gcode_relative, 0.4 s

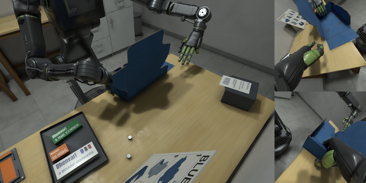R 477 -109 809, 1 6 -100, -14 99 6, 30, tips 15 24 124, 21 69 126, 4 69 125, -13 69 122, -28 72 109. L 571 339 829, 1 0 -100, -23 97 0, 47, tips 51 -87 76, 27 -145 95, 4 -153 102, -17 -145 97, -18 -39 55. Base. Camera 965 -391 1327, -55 47 -70, 68 73 -5

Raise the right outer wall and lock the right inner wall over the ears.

T1 G91 G1 X2.5 Y-3.7 Z59.6 A-3.5 B2.8 C-5.1 S29.8
T2 G91 G1 X0.0 Y0.0 Z0.0 A0.0 B0.0 C0.0 S46.9
